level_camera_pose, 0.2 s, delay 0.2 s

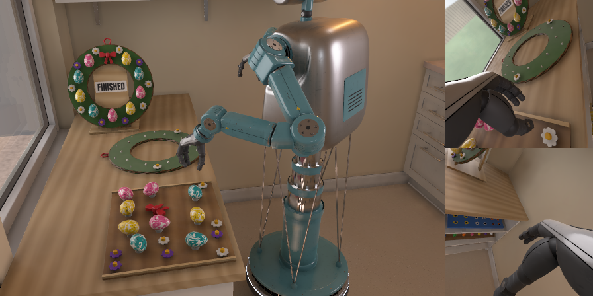R 125 517 1809, 0 100 0, -77 0 64, 96, tips 15 -12 123, 21 106 124, 4 106 125. L -107 635 1155, -1 100 0, 83 0 -56, 38, tips 15 -20 124, 24 -73 126, 7 -73 125. Base. Camera 719, 0 44 90, 100 1 0
R531629702500600500423500564096t500500500i500500500m500500500 L473659539499600500583500444038t500500500i500500500m500500500 B500500500

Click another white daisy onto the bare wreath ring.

L481661533500600500581500441038
